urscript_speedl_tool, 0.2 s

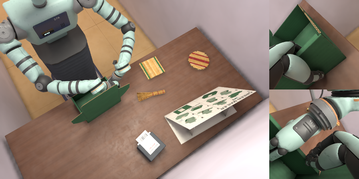R -78 1174 463, 9 99 -11, 81 0 59, 0, tips 12 34 104, 17 41 105, 3 41 105. L -114 1246 512, 0 100 -1, 75 0 66, 5, tips 12 -29 104, 18 -45 105, 4 -47 105. Base. Camera 2051, 3 93 37, 100 -3 0

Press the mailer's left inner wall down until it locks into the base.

speedl(in_tool([0.004, 0.002, 0.023, 0.00, 0.00, 0.00]), a=5) # right
rq_move(255) # right
set_thumb([0.000, 0.000, 0.000]) # right
set_index([0.000, 0.000, 0.000]) # right
set_middle([0.000, 0.000, 0.000]) # right
speedl(in_tool([0.002, 0.000, -0.001, 0.00, 0.00, 0.00]), a=5) # left
rq_move(255) # left
set_thumb([0.000, 0.000, 0.000]) # left
set_index([0.000, 0.000, 0.000]) # left
set_middle([0.000, 0.000, 0.000]) # left
set_base([0.000, 0.000, 0.00])
